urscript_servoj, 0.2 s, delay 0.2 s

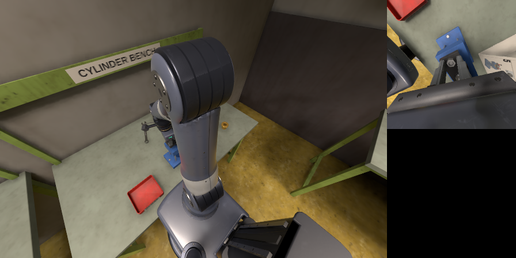R joints 11 15 116 0 49 92, 353 -55 211, 0 0 -100, 98 -22 0, 26. Torso joints 541. Base. Camera -4 102 780, 46 -42 -78, -68 -73 0
servoj([0.1836, 0.2580, 2.0238, -0.0045, 0.8628, 1.6076])
rq_move(195)
set_torso([0.541])
set_base([0.000, 0.000, 0.0000])

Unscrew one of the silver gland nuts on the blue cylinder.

servoj([0.1822, 0.2541, 2.0261, -0.0080, 0.8602, 2.3421])
rq_move(255)
